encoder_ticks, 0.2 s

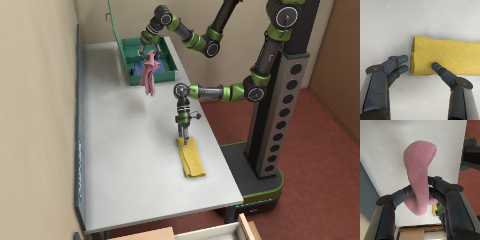R joints -15 22 115 -12 -98 -167, 575 -109 1104, 0 1 -100, -100 5 0, 7, tips 0 -11 141, 12 14 145, -12 13 145. L joints -14 3 90 -45 -100 -84, 478 215 831, 1 9 -100, 4 100 9, 47, tips 0 33 146, 12 -32 147, -12 -32 147. Torso joints 698. Base. Camera 786 1364 1953, -18 -74 -65, -97 24 1
1875,2295,3356,1917,935,146,7,0,-11,141,12,14,145,-12,13,145,1891,2085,3069,1536,908,1095,47,0,33,146,12,-32,147,-12,-32,147,698,0,0,2048

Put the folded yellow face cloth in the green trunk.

1875,2295,3357,1918,935,143,0,0,12,128,12,-7,136,-12,-7,135,1894,2085,3065,1542,912,1095,48,0,33,146,12,-32,147,-12,-32,147,698,0,0,2048
